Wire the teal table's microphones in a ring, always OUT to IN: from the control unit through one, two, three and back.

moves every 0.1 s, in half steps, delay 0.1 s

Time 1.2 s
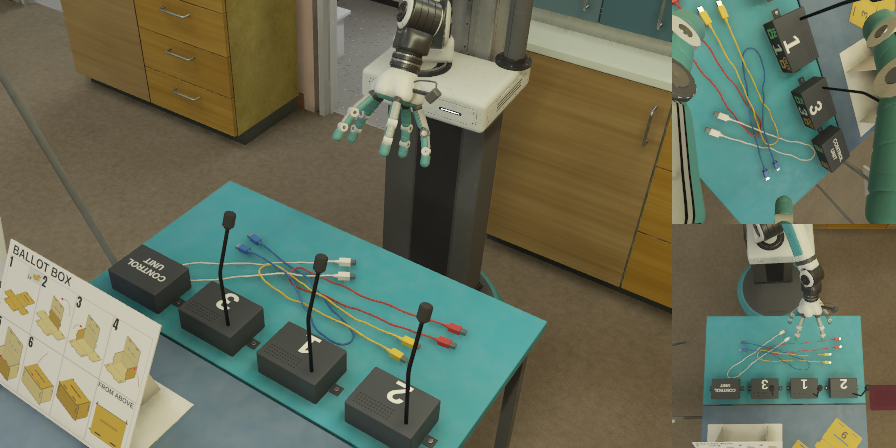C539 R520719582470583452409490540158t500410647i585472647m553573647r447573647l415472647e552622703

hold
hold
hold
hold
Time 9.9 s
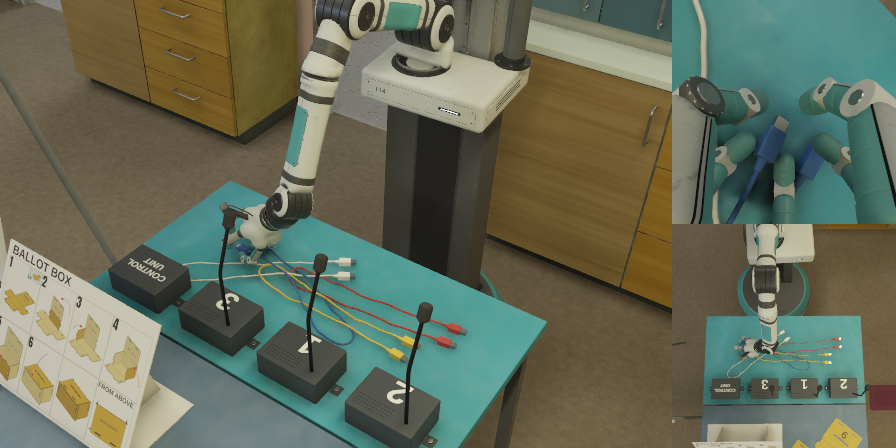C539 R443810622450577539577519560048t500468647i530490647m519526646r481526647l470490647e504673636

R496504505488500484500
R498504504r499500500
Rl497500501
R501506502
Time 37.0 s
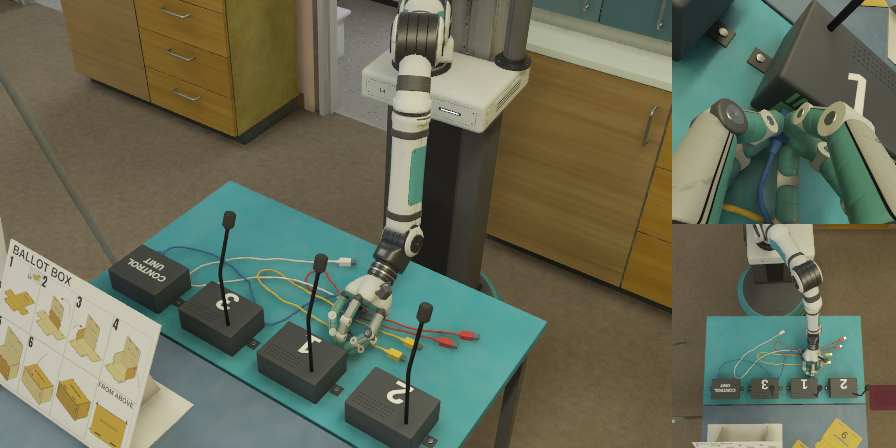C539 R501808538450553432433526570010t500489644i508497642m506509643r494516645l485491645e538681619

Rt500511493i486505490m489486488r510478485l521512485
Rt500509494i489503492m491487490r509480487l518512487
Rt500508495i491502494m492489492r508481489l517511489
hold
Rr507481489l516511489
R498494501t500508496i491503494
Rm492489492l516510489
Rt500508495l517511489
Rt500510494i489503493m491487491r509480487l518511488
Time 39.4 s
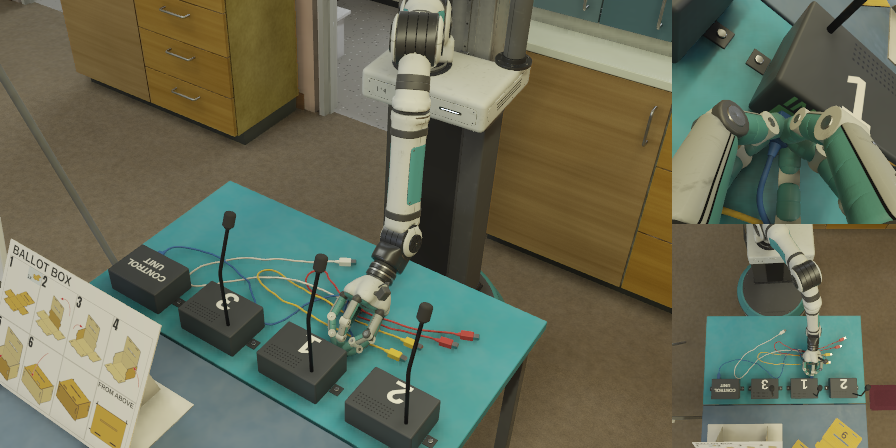C539 R500808537450554432433526570009t500490644i506499642m505509643r494516646l486490646e538681619

R482496479
R482496479
R486496485m494490493l514511491
Rr506483491
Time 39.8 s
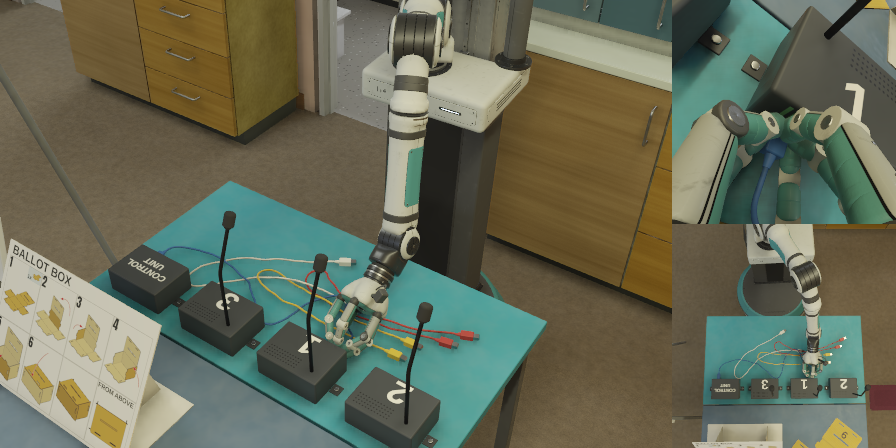C539 R499808535450554432433526570009t500490644i506498642m506509644r495515645l487490645e537681619

hold
hold
R497498500i493502495
R503498508t500506496
R503498508
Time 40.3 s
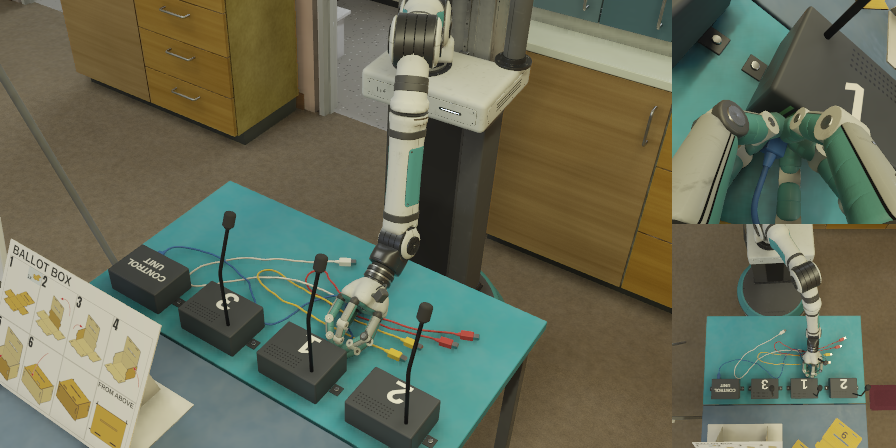C539 R499808536450553432433526570009t500490644i506498642m506509644r496515646l487489645e537681619

R502498506r505484491
Rt500503499i497501499m497495497r502488495l508510495
Rr502488494
Rt500504498m496495496l509510494
Rt500504498m496495496r502488494l508510494
R501498504498500501500t500502499i498501499m498497498r501494497l504505497
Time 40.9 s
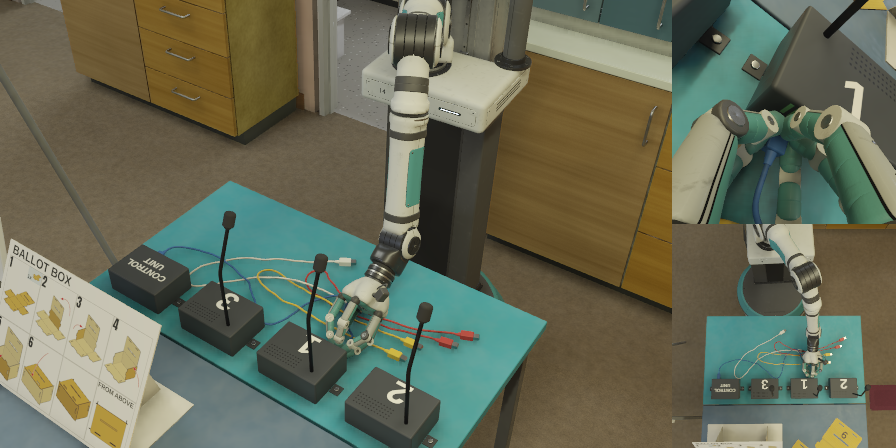C539 R499808536449552431433527570010t500489645i507498643m507509644r496515646l487489646e538681619

R502498506497500502500t500499500i500499500m500499500r500499500l500500501
R502498506497500502500i501500500m501500500r499500500l499500500
Ri501500500r499500500
R503498508t500500499m500501499r499500499l499501499
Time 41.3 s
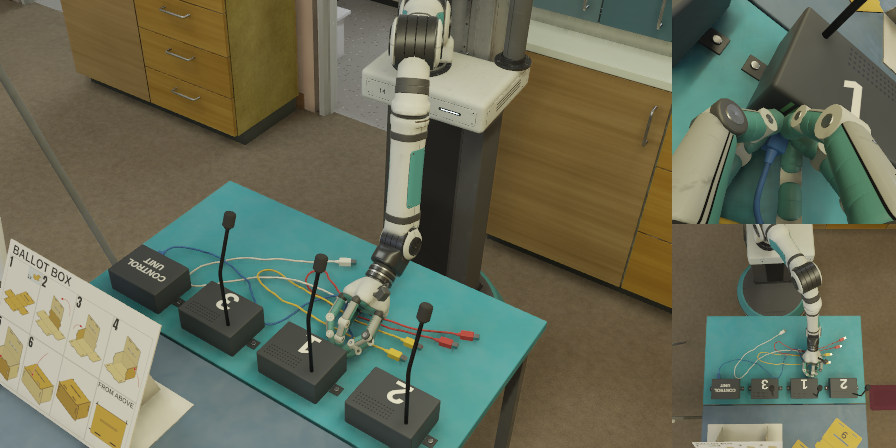C539 R499808536449550431433527569013t500487645i508497643m508510645r496517647l486488647e538682618

R506496511t500499499i501500499r499500499
R507490512500496500500t500495500i505498500m502503500r496503500l495500500
R509486516500490500500t500490501i512496502m505507501r491505500l490501500
R510482517502478499500t500487502i516495504m507511502r487508500l487501501
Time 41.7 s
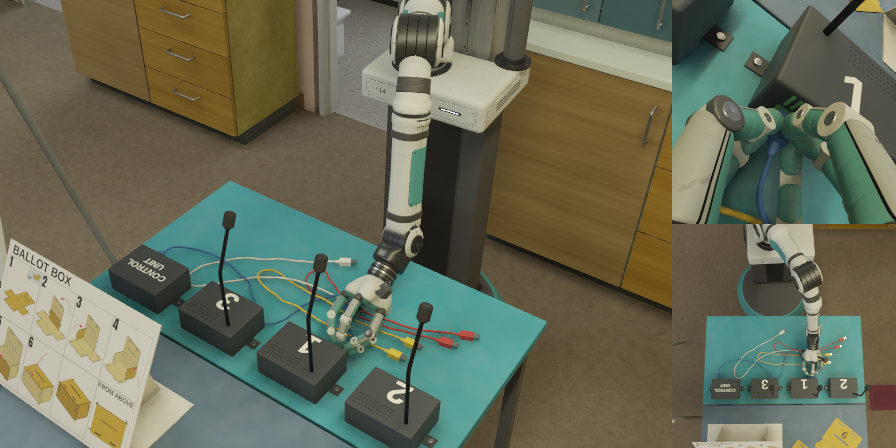C539 R501807538450550429431527568019t500483645i511496643m510513645r493519646l483488646e538679619

R512482519505462496500t500487501i516495503m508511501l488500500
R514480519506452495500i511496502m506508501l493500501
R514482519508448497500t500496500l497501500
R516482518508446497500i503499500
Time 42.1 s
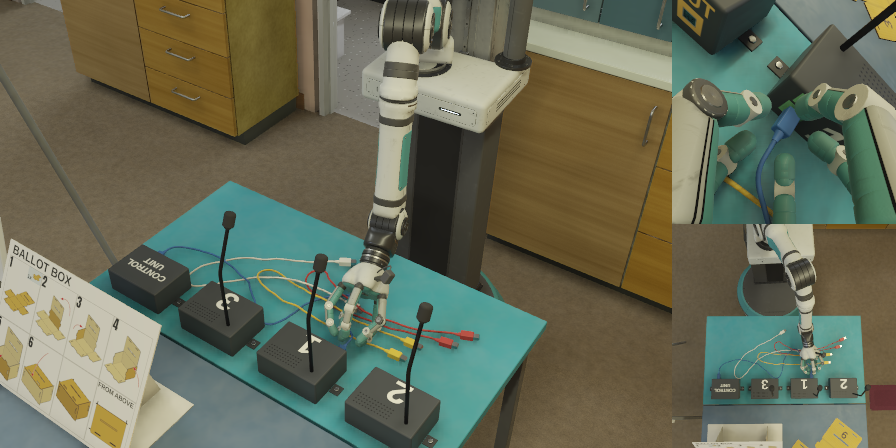C539 R504804541469553421417526550044t500470646i527491646m517524646r482526646l471489646e532674623

R518484514508446497500
R518484511507448500500i501500500
R520484510508448501500r500499500
R519484506507448500500
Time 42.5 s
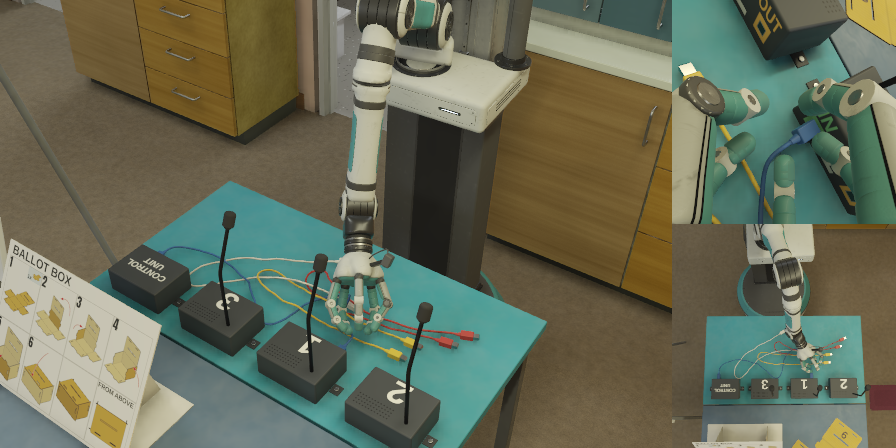C539 R510801544505559419404525512047t500469646i530490646m518525646r481526646l470490646e520668630

R521488502508448501500
R523490500508446501500
R525492496507446502500
R526496495508444504500
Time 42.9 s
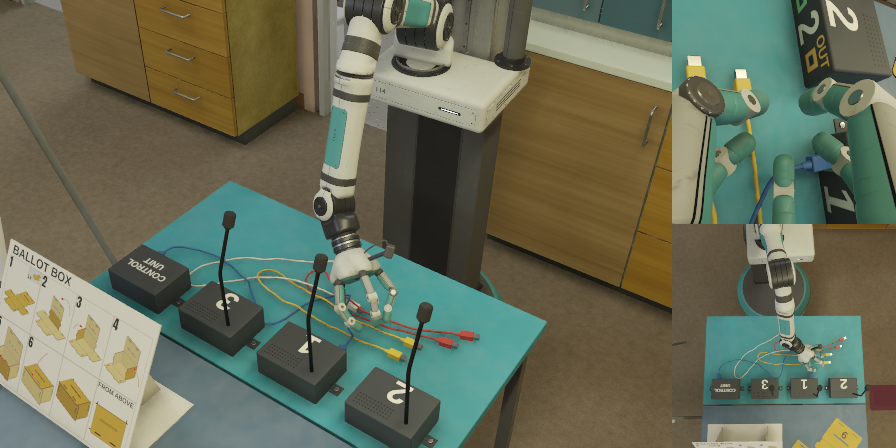C539 R515798544531563429405524480047t500469646i530490646m519525646r481526646l470490646e517668631

R526498495506446505500
R523504498506450505500
R519506498505460504500
R513510500502472503500
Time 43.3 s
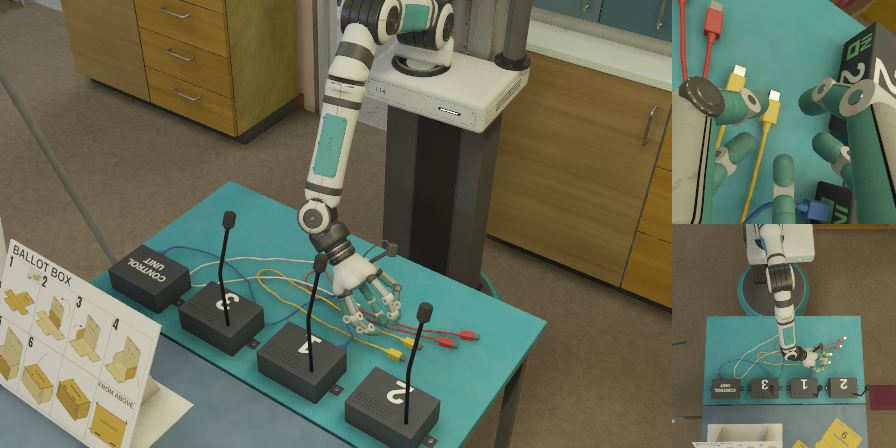C539 R521799543553568450419523446047t500469646i530490646m519525646r481526646l470490646e515674629

R507508500501484502500
R503502500
hold
hold
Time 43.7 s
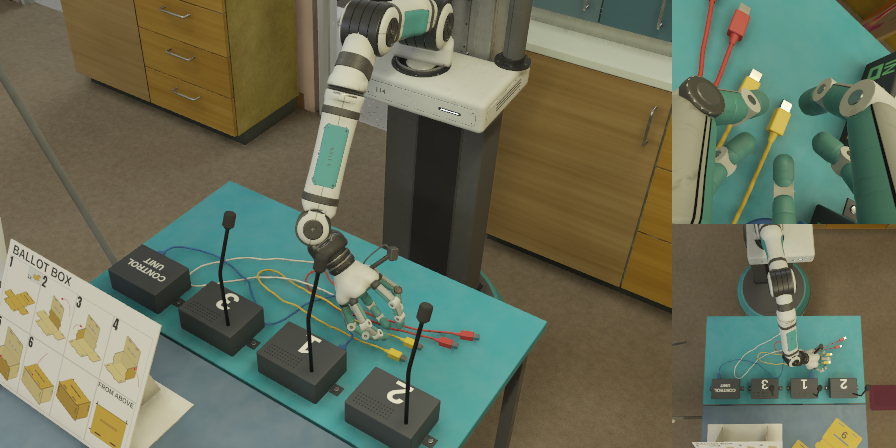C539 R523801543559570459427523435047t500469646i530490646m519525646r481526646l470490646e515678627

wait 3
R500500503
hold
R500498503
hold
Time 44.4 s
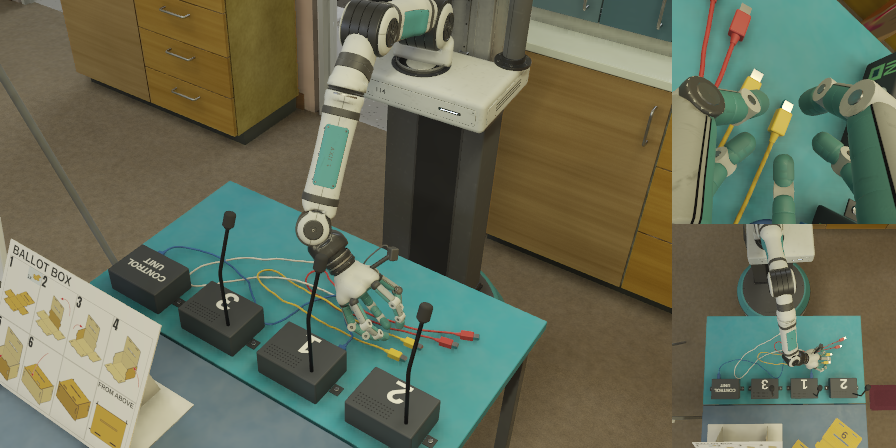C539 R523801543558570458427523435047t500469646i530490646m519525646r481526646l470490646e515678627

hold
R507506490500496500500
R515514476500494500500
R518518474498494501500
R516520481497494500500
R512520489
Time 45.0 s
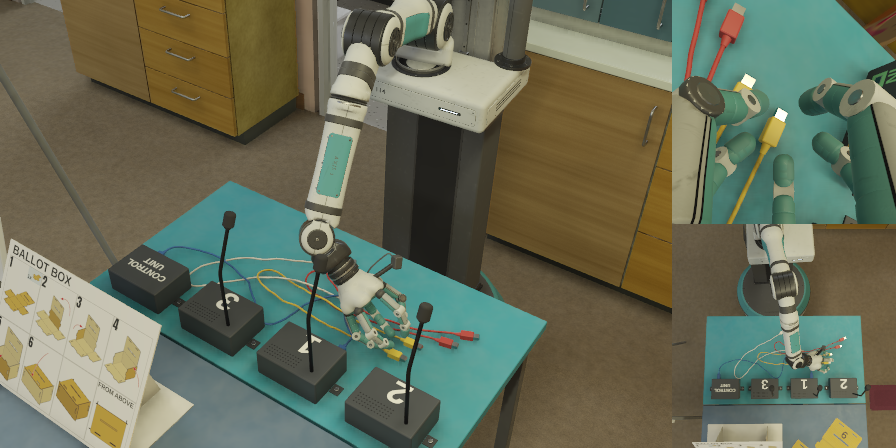C539 R527804538560570461430522432047t500469646i530490646m519525646r481526646l470490646e517685624

R508518494
R503514498
R500510500t500501500i499500500m499499500r501500500l501500500
R498506501i498501499m498498499r501499499l502501499
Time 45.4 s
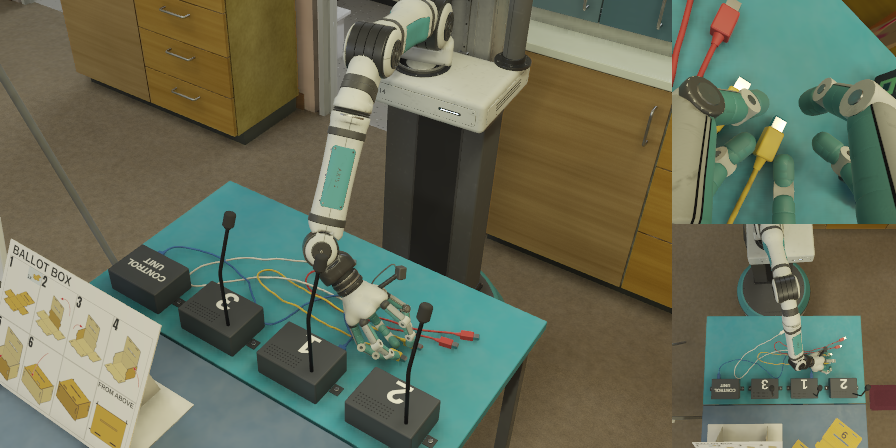C539 R528808537561569461431522431047t500469646i530490646m519525646r481526646l470490646e517688623

R498502504t500507498i490503496m494491496r506492497l510503496
R496502505t500502500i498501500m499498500r501499500l502501500
Rt500503501i498501502m499499502r501499502l502501502
R497500502t500501500i500500501m500500501r500499500l500500501
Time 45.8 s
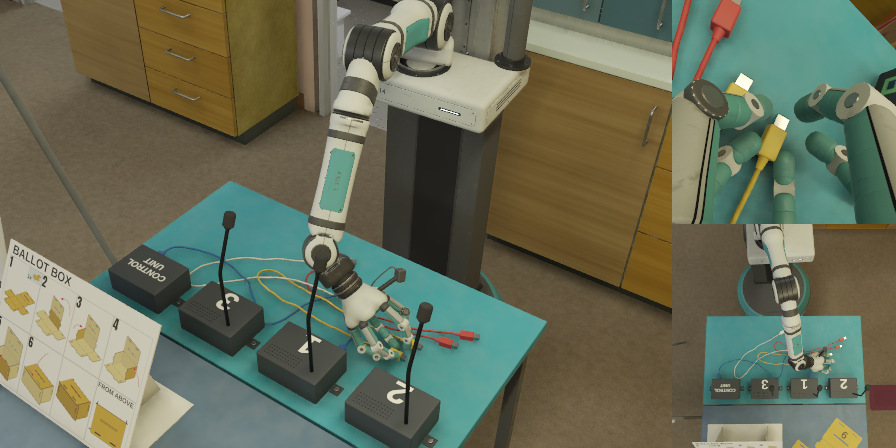C539 R528810537561569461431522432038t500473646i525492645m515521645r484522645l475492645e517689623

Rt500509497i488504495m492490495r507489495l512504495
Rt500516492i479507488m487482488r513481488l521507488
Rt500500502i500500502m500500502r498503502l497500502
Rt500496503i504499503m502503503r497500502l498503502
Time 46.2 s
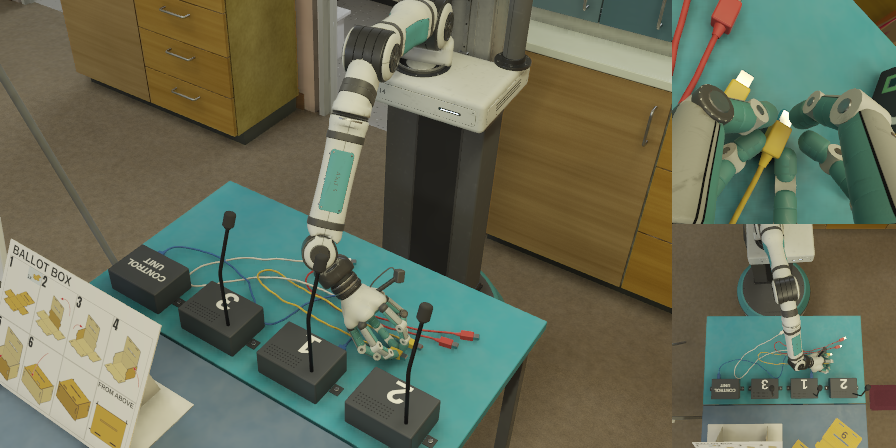C539 R527810537561569461431522432020t500482643i515495641m509512641r491518643l483491643e516690623

Rt500501500i497501499m498497499r501491497l506507497
R500498503t500497502i505498503m504505503r498499502l498502502
Rt500498502i505498503m503504503r495502502l495501502
Rt500500502i503499504m502502504
